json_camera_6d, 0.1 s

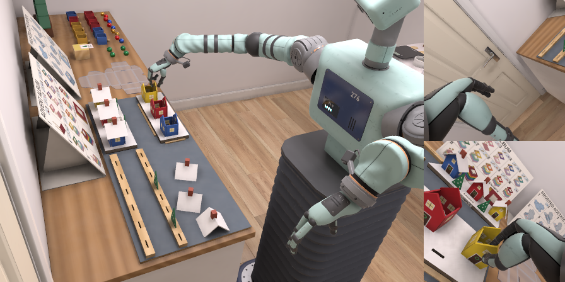R -231 -231 1538, -19 80 57, -93 4 -37, 6, tips 12 26 105, 13 52 105, 6 36 62. L 194 185 718, -8 79 60, 91 -20 37, 81, tips 13 10 103, 18 -89 104, 3 -90 105. Base. Camera 849, 8 -79 -60
{"right": {"position": [-0.231, -0.231, 1.538], "rotation": [0.316, 0.596, -0.738, -0.930, 0.040, -0.366], "gripper": 0.006, "thumb": [0.012, 0.026, 0.105], "index": [0.013, 0.052, 0.105], "middle": [0.006, 0.036, 0.062]}, "left": {"position": [0.194, 0.185, 0.718], "rotation": [-0.415, -0.575, 0.705, 0.907, -0.197, 0.374], "gripper": 0.081, "thumb": [0.013, 0.010, 0.103], "index": [0.018, -0.089, 0.104], "middle": [0.003, -0.090, 0.105]}, "base": [0.000, 0.000, 0.000]}

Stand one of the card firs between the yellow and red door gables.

{"right": {"position": [-0.231, -0.233, 1.537], "rotation": [0.316, 0.596, -0.738, -0.930, 0.039, -0.366], "gripper": 0.006, "thumb": [0.012, 0.026, 0.105], "index": [0.013, 0.053, 0.105], "middle": [0.006, 0.036, 0.062]}, "left": {"position": [0.194, 0.185, 0.718], "rotation": [-0.415, -0.576, 0.704, 0.906, -0.196, 0.374], "gripper": 0.081, "thumb": [0.013, 0.010, 0.103], "index": [0.018, -0.089, 0.104], "middle": [0.003, -0.090, 0.105]}, "base": [0.000, 0.000, 0.000]}
